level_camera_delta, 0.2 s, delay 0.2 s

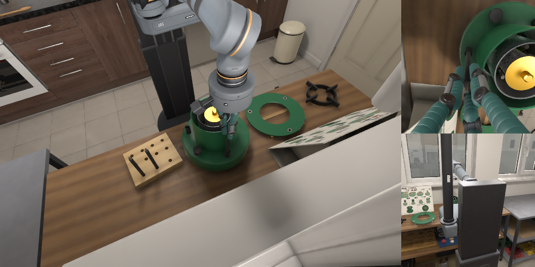R 42 476 336, 0 100 0, -95 0 31, 11. Base. Camera 687, -7 82 57, 100 9 0

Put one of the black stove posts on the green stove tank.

R500522500500500500497 B500500500
